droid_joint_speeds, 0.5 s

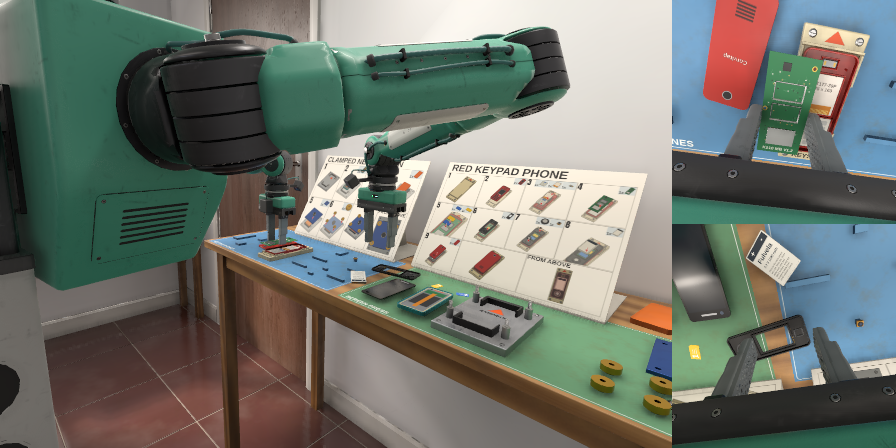R joints 103 36 -114 102 -83 72 -107, 583 -164 84, 0 0 -100, 18 98 0, 56. L joints 80 38 -91 105 81 -86 57, 554 146 42, -1 0 -100, -18 -98 0, 43. Torso joints 578. Base. Camera -192 -579 305, 80 56 -21, 58 -82 3

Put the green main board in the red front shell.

[0.00, 0.00, 0.00, 0.00, 0.00, 0.00, 0.00, 0.49, -0.01, -0.04, 0.00, -0.01, -0.01, 0.00, 0.03, 0.64, 0.000, 0.000, 0.000, 0.000]
